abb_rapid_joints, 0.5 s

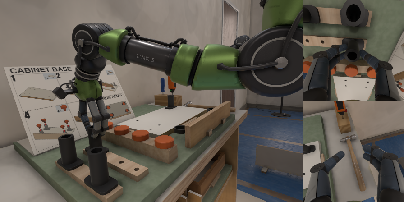R joints 29 -5 121 47 -86 66, 540 -356 1007, 68 -20 -71, -22 -97 6, 43, tips 0 -31 145, 12 30 146, -12 30 146. L joints 20 14 95 14 -73 158, 579 377 923, -4 0 -100, 100 -3 -4, 27, tips 0 22 145, 12 -23 146, -12 -23 147. Torso joints 688. Base. Camera 168 610 1077, 63 -75 -18, -77 -64 -6
T_ROB_R: MoveAbsJ [28.7,-4.5,120.6,47.2,-86.4,65.8], vmax, fine, tool0;
T_ROB_R: g_MoveTo 43.4;
T_ROB_R: Set_thumb [0.0,-30.7,145.2];
T_ROB_R: Set_index [11.5,29.8,146.4];
T_ROB_R: Set_middle [-11.5,29.8,146.4];
T_ROB_L: MoveAbsJ [20.0,13.8,94.9,13.8,-73.2,158.4], vmax, fine, tool0;
T_ROB_L: g_MoveTo 27.3;
T_ROB_L: Set_thumb [0.0,21.7,145.1];
T_ROB_L: Set_index [11.5,-22.7,146.4];
T_ROB_L: Set_middle [-11.5,-22.8,146.6];
Set_torso [688.5];
Set_base [0.0,0.0,0.0];

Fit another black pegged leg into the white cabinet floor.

T_ROB_R: g_MoveTo 44.0;
T_ROB_R: Set_thumb [0.0,-31.0,145.2];
T_ROB_R: Set_index [11.5,30.4,146.0];
T_ROB_R: Set_middle [-11.5,30.4,146.0];
T_ROB_L: MoveAbsJ [17.1,14.9,103.4,14.4,-82.8,159.0], vmax, fine, tool0;
T_ROB_L: g_MoveTo 9.2;
T_ROB_L: Set_thumb [0.0,-5.6,131.8];
T_ROB_L: Set_index [11.5,2.3,137.2];
T_ROB_L: Set_middle [-11.5,1.2,137.7];
Set_base [0.1,-0.1,0.0];
